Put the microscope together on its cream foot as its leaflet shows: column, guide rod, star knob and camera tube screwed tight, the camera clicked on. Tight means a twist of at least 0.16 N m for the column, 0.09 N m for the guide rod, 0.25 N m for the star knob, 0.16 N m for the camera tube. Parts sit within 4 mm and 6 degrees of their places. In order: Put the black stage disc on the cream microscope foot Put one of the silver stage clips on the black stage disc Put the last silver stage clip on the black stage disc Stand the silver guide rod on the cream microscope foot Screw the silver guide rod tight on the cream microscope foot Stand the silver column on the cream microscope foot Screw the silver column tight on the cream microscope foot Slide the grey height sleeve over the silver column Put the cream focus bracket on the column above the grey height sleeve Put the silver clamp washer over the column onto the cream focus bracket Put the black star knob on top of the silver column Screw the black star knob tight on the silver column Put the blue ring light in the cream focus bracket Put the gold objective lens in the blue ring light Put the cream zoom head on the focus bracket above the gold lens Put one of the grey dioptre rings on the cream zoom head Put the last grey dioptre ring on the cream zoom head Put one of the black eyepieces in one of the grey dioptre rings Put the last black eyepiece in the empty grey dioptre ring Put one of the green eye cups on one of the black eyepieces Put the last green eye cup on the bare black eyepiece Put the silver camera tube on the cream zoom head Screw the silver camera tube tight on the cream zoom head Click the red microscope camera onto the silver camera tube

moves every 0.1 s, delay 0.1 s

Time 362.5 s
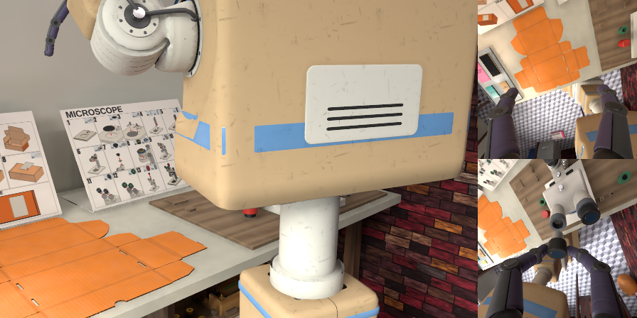C514 R549516545475597495594525524025t500479646i500521646e616448520 L428503483500600500590500543126t500575646i500426647e430435426

R497510504
hold
hold
R500498498
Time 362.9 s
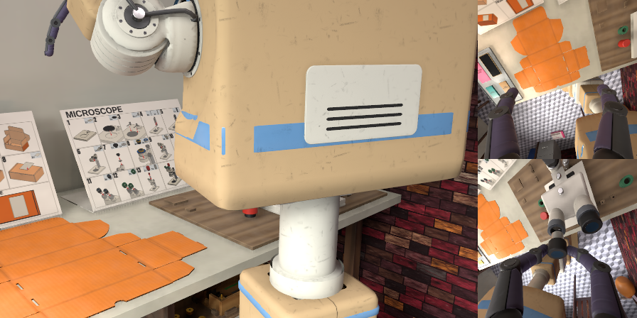C514 R548520547475597495593525526025t500479646i500521646e615451523 L428503483500600500590500543126t500575646i500426647e430435426

hold
hold
R499499498
hold
R499499498
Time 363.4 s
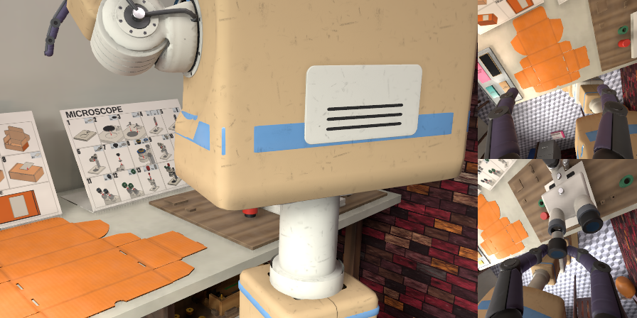C514 R548520547475597495593525526025t500479646i500521646e615451523 L428503483500600500590500543126t500575646i500426647e430435426

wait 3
R500499499
R499501500
R498502500500500499500
R498503501
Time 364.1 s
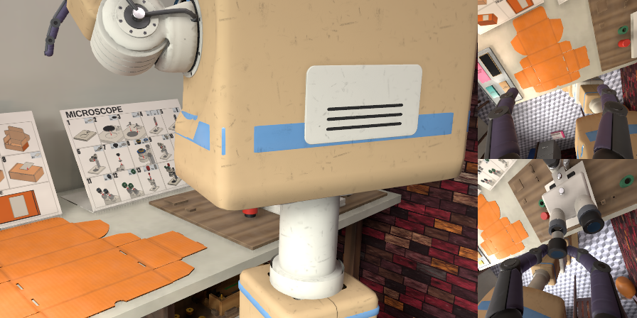C514 R547521547475597495593525526025t500479646i500521646e614451524 L428503483500600500590500543126t500575646i500426647e430435426

R498503501
R498503500
R499503500
R499503500
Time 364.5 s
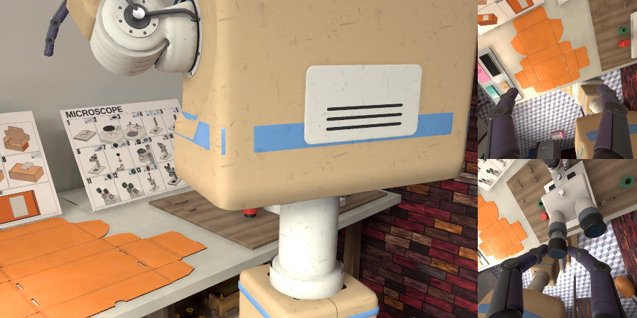C514 R546522548476597495594524526025t500479646i500521646e613452525 L428503483500600500590500543126t500575646i500426647e430435426

R499504501
R498504501
R498503501
R499502500
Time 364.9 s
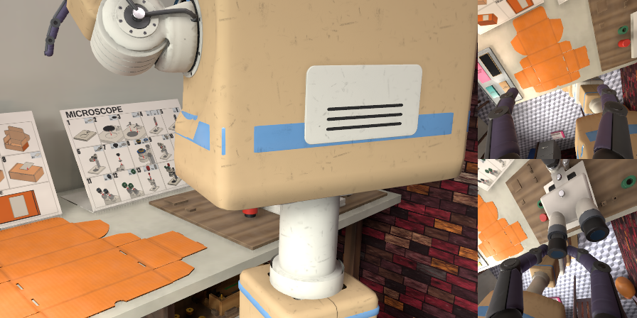C514 R546525549476597495594524526025t500479646i500521646e612453526 L428503483500600500590500543126t500575646i500426647e430435426

R499503500
R499503501
R498503501
R498503501
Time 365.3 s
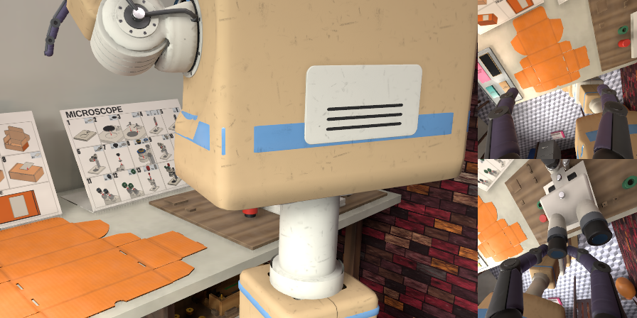C514 R545526550476597495594524526025t500479646i500521646e611453527 L428503483500600500590500543126t500575646i500426647e430435426

R499502500
hold
hold
Rt500509497i500488496
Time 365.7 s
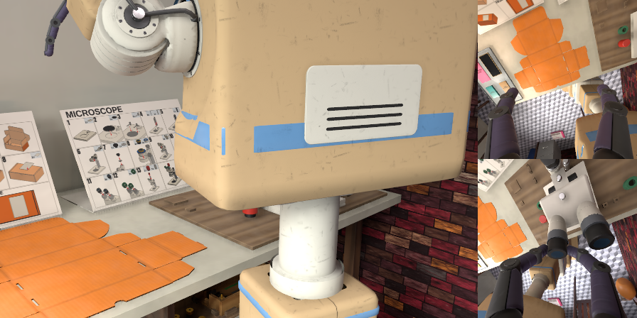C514 R545527550476597495594524526025t500479646i500521646e611454527 L428503483500600500590500543126t500575646i500426647e430435426

Rt500501500i500499500
Rt500498500i500502500
Rt500496500i500504500
Rt500490500i500510500
Rt500486500i500514500
Rt500490500i500510500
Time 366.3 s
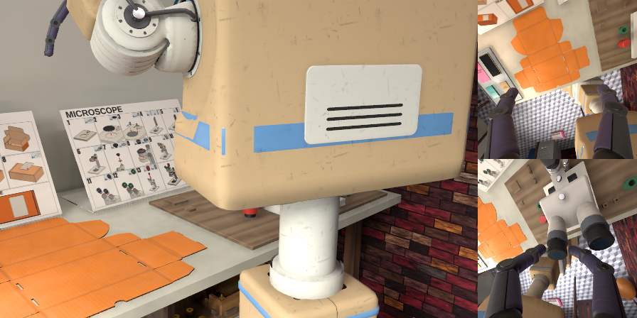C514 R545528550476597495594524526041t500470646i500528646e611454527 L428503483500600500590500543126t500575646i500426647e430435426

Rt500496500
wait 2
R500498499
hold
R502494497
R505487493
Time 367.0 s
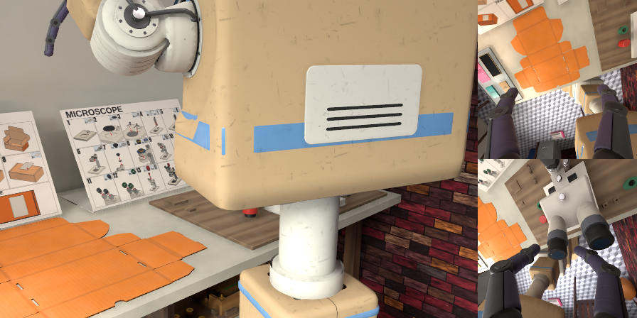C514 R544527550476597495594524526055t500464646i500536646e611454527 L428503483500600500590500543126t500575646i500426647e430435426

R504486488501501500500
R499493482503501499500
R492504477505501498500
R485516474506501498500
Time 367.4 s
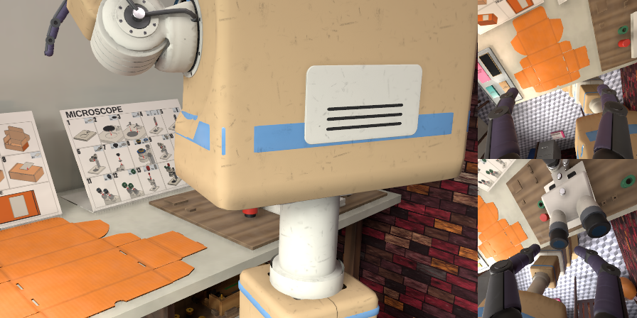C514 R545524546476597497594524525055t500464646i500536646e613452525 L428503483500600500590500543126t500575646i500426647e430435426

R479527473508501497500
R473534475510502497500
R468537484512502497500e450499509
R465538496512502498500e440503508
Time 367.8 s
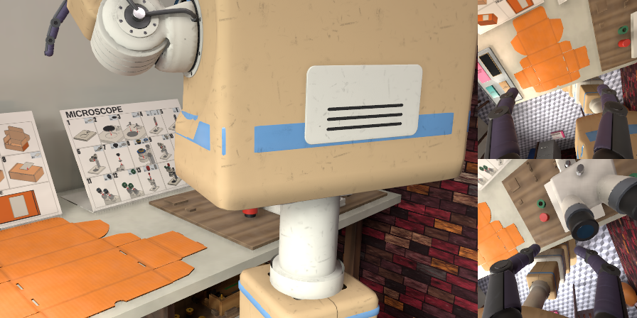C514 R538534537481598509595516526055t500464646i500536646e604452527 L428503483500600500590500543126t500575646i500426647e430435427

R464539507512502498500
R465539516512502498500
R467540519511502498500
R470540518510502498500
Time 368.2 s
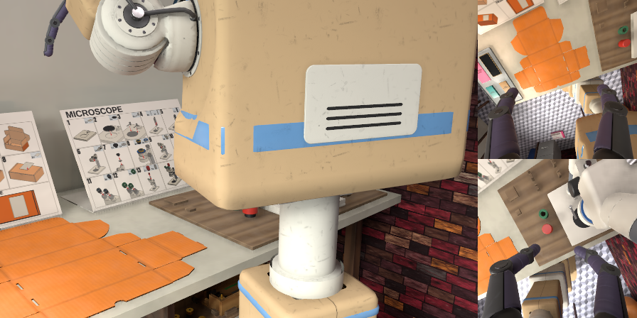C514 R523550539485596525597508525055t500464646i500536646e579455530 L428503483500600500590500543126t500575646i500426647e430435426

R473543516509501499500
R475545514507501499500
R477548512506501500500
R478548511506501500500e470547499
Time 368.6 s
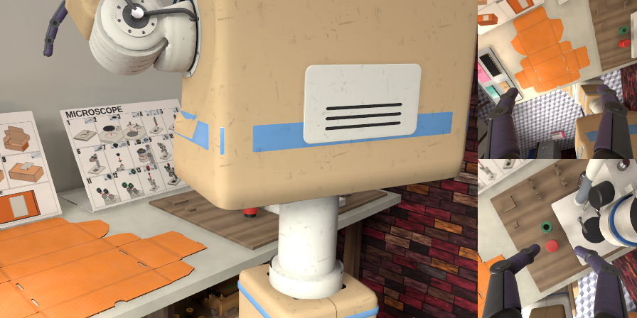C514 R511568545489593535597503523055t500464646i500536646e560469530 L428503483500600500590500543126t500575646i500426647e430435426

R480547510505500500500e474551498
R482544510504500500500e481552498
R486538509504500500500e489549499
R492528509e494537498
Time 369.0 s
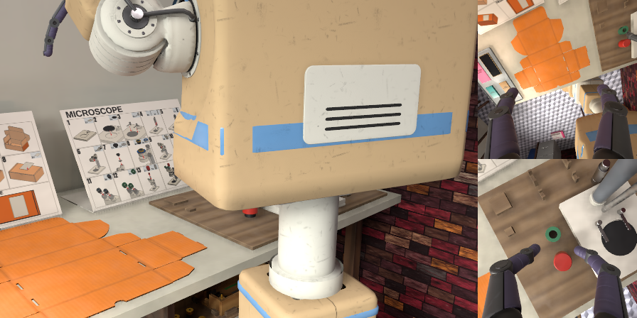C514 R502587549490591540597501523055t500464646i500536646e549488529 L428503483500600500590500543126t500575646i500426647e430435426

R498517507e498522499
hold
R502501502
hold
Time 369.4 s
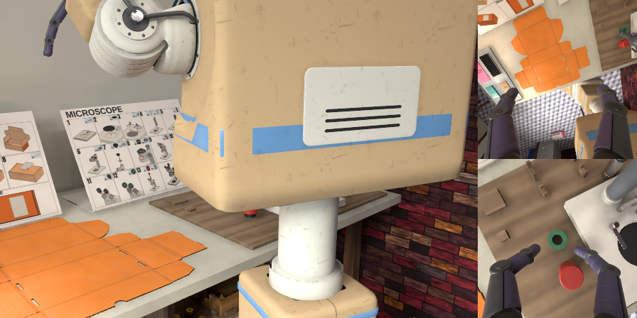C514 R499596552490590542597500522055t500464646i500536646e547498529 L428503483500600500590500543126t500575646i500426647e430436426

hold
R501504502e502509501
R500510505e501517500
R500515507e499520498
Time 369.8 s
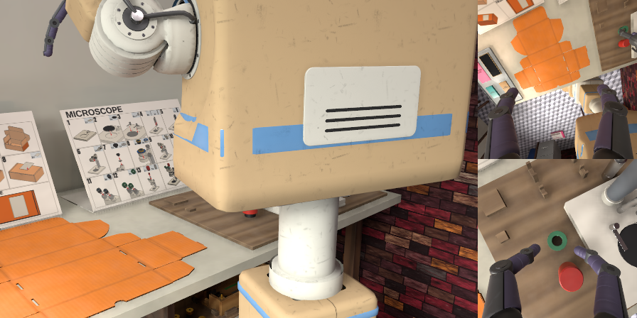C514 R499597552490590543597500523055t500464646i500536646e548499529 L428503483500600500590500543126t500575646i500426647e430436426

R499516508
R499515507
R500512505
Re501510499
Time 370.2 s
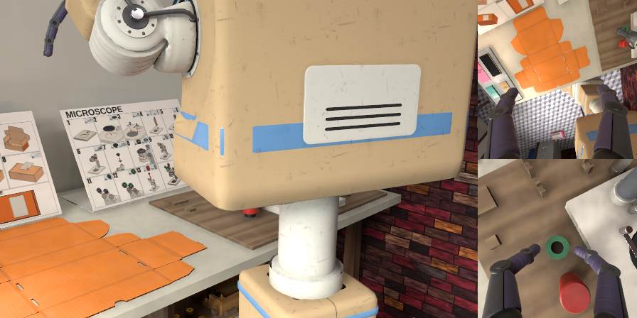C514 R498603556490590542597500522055t500464646i500536646e547506528 L428504483500600500590500543126t500575646i500426647e430435426

R502501501501500500500
hold
hold
R501498499
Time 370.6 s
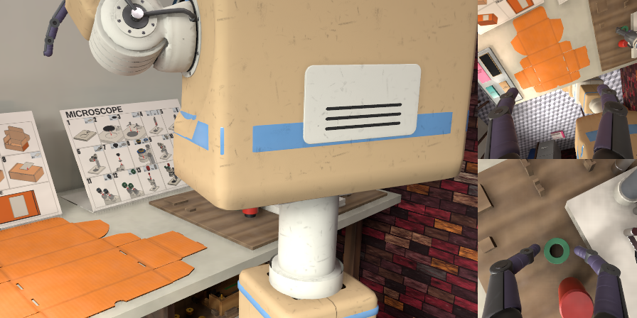C514 R498605556491590543597500522055t500464646i500536646e548508528 L428503483500600500590500543126t500575646i500426647e430435426

hold
R502498499
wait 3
Rt500505500i500495500
hold
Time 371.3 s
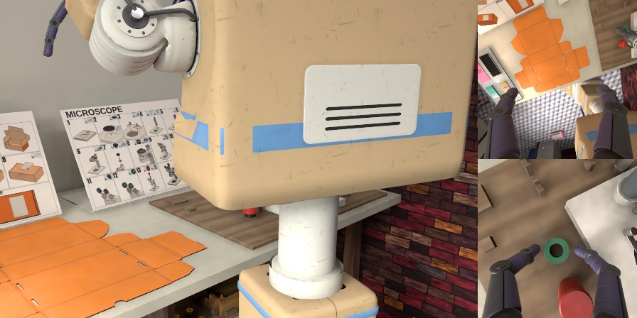C514 R499605556490590543597500522055t500464646i500536646e548508528 L428503483500600500590500543126t500575646i500426647e430435426

Rt500505500i500495500
Rt500505500i500495500
Rt500505500i500495500
Rt500505500i500495500
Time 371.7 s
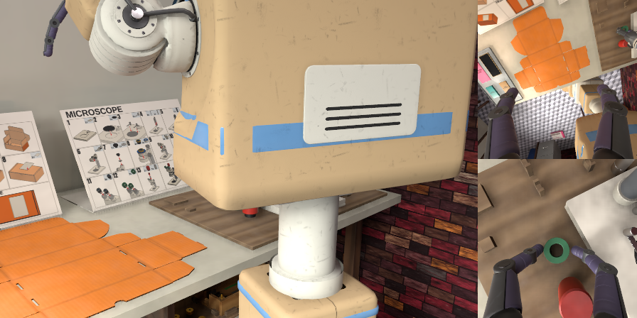C514 R498605556490590543597500522044t500470646i500530646e548508528 L428503483500600500590500543126t500575646i500426647e430435426

Rt500505500i500495500
Rt500503499i500495499
Rt500509497i500486496
Rt500515495i500477492
Rt500516495i500476492
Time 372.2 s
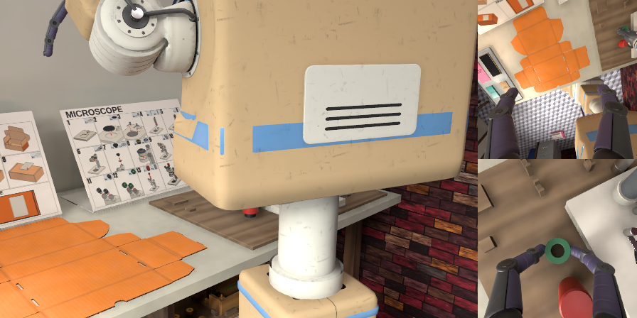C514 R498605556490590543597500522036t500474646i500527646e548508528 L428503483500600500590500543126t500575646i500426647e430435426

R502498499t500517495i500476492
R502493499t500514496i500480494
R502484499500501501500t500509498i500487497
R503473499499504502500t500507498i500489497
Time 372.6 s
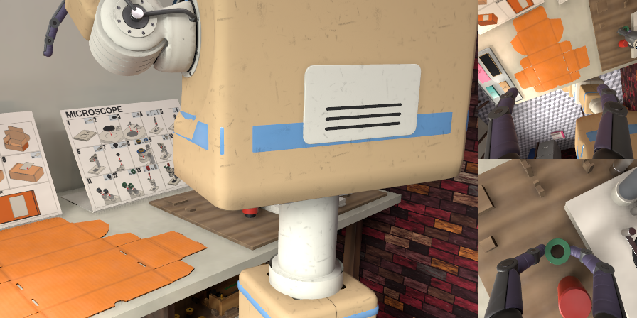C514 R499604556490590543597500522035t500475646i500526646e548508528 L428504483500600500590500543126t500575646i500426647e430435426

R505463500498509504500i500489497
R507455499496514505500t500509498i500488497
R510449499495518507500t500510497i500485496
R511444499495522508500t500512497i500483495e514465507
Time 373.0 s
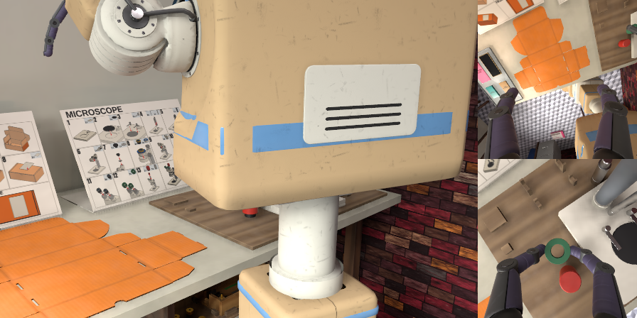C514 R500588556491591541599506508036t500474646i500526646e552499532 L428504483500600500590500543126t500575646i500426647e430435426

R511445499495523508500t500514496i500480494e509457501
R511444498494523508500t500515495i500478493e508450496
R511443498494523507500t500516494i500475491e510448492
R511443498494524507500e510448487
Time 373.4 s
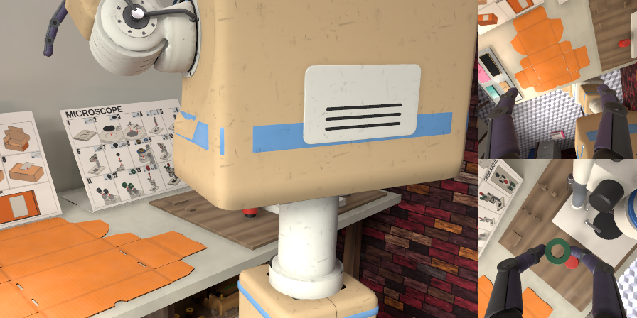C514 R504566556492592538595518476035t500475646i500526646e557482533 L428504483500600500590500543126t500575646i500426647e430435426

R511444498494524507500e510454485
R515444500495525507500e514457485
R519447502495525507500e517463486
R525450505495525507500e521468488
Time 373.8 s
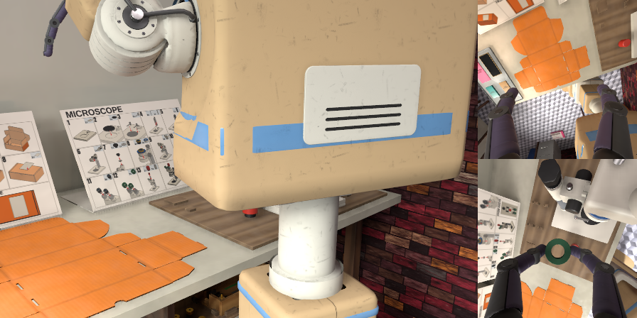C514 R509544555494594533580524445034t500475645i500526646e563462528 L428503483500600500590500543126t500575646i500426647e430435426

R532454508494526507500e526472489
R538460512494526506500e529477492
R543466515495526506500e531483495
R546470516496525505500e531485494
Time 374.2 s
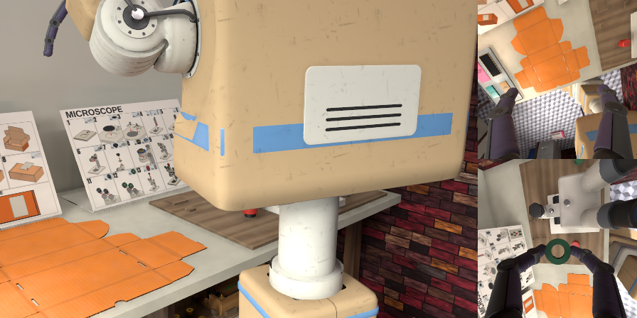C514 R522527559496596528553526419034t500475645i500526646e574450524 L428503483500600500590500543126t500575646i500426647e430435426

R548472516496524505500t500510497i500482495e530488494
R548473516496524504500t500509498i500485496e527491495
R547474516496524504500t500507498i500487497e522492494
R544476512496525504500t500510498i500485496e517491491
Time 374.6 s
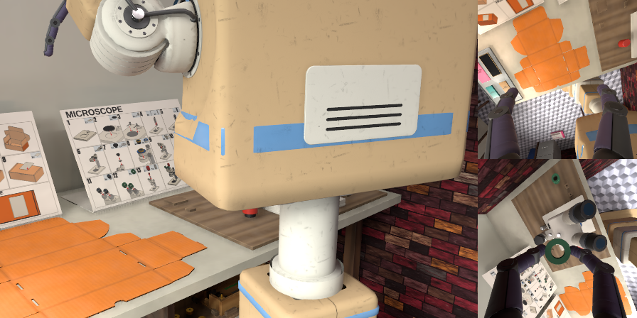C514 R541516566498597523520523405035t500474646i500526646e588444522 L428503483500600500590500543126t500575646i500426647e430435426

R542479505496528504500t500508498i500488497e516492491
R535487493496530503500e515494491
R527495480496531503500t500510497i500485496e518495492
R519502472497529503500t500512497i500482495e518497493
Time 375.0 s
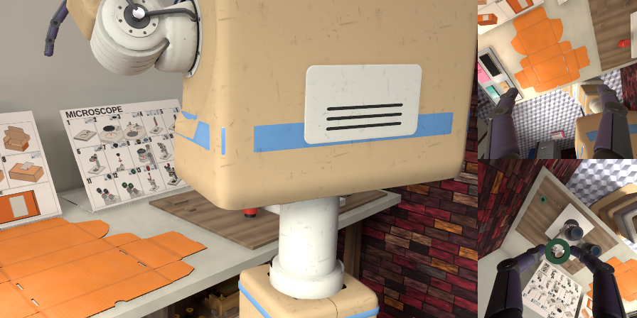C514 R557509567500598518480518404035t500474646i500526646e597441518 L428503483500600500590500543126t500575646i500426647e430435426

R512505470497526503500t500513496i500480494e516497492
R507510475497521502500t500515495i500478492
R502515484498516501500t500517494i500476491
R497518494498510500500
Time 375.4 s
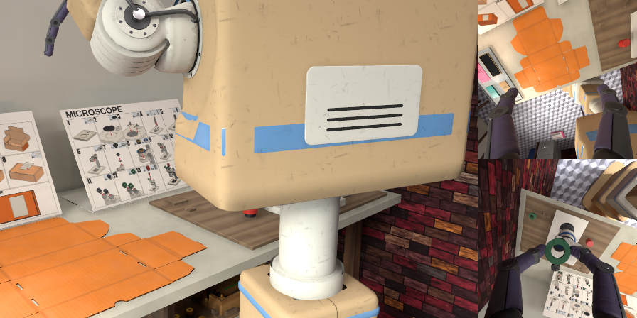C514 R561513557502599514448513416034t500475646i500526646e605440515 L428503483500600500590500543126t500575646i500426647e430435426

R495518501t500511497i500483495
R495512503t500509497i500485496
R498505501t500507498i500489497
hold
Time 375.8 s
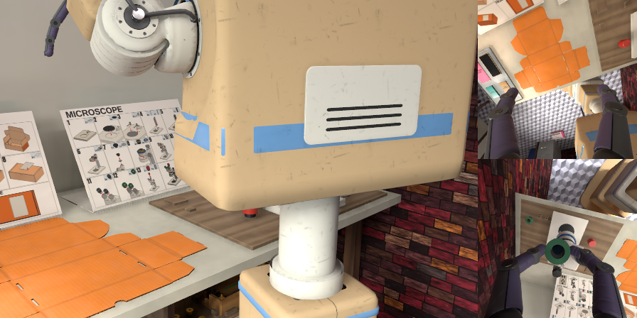C514 R560519557503599512443512419035t500474646i500526646e604443519 L428503483500600500590500543126t500575646i500426647e430435427

hold
hold
R500500500
R499502500501500501500
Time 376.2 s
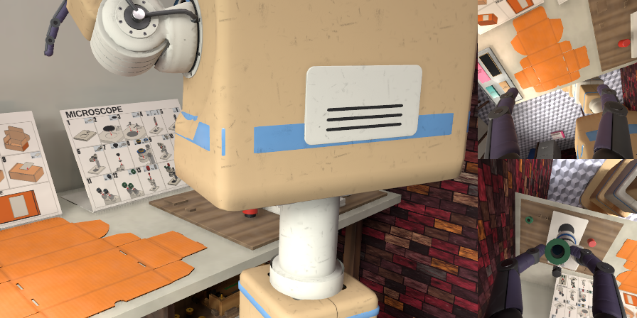C514 R560519557503599513443512419035t500474646i500526646e604443519 L428503483500600500590500543126t500575646i500426647e430435426

R498503500
R498503500
R498503500
R498504501
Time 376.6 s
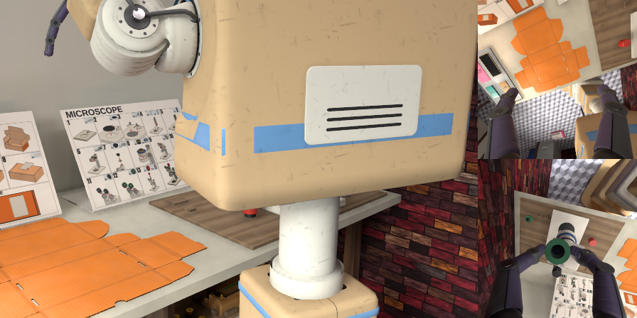C514 R559521558502599513443512419035t500474646i500526646e604444520 L428503483500600500590500543126t500575646i500426647e430435426

R499504501
R499504501
R499503500
R498503500
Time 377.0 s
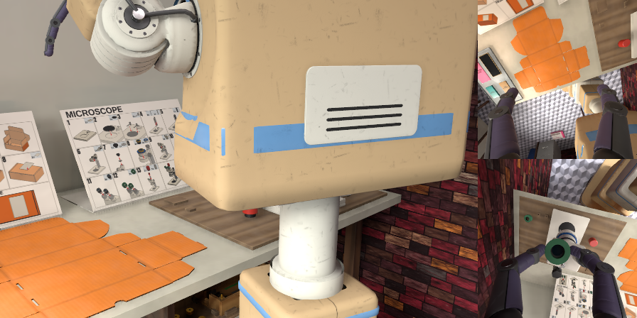C514 R558523559502599513443512419035t500474646i500526646e604445521 L428503483500600500590500543126t500575646i500426647e430435426

R498503501
R498503501
R499502500
hold
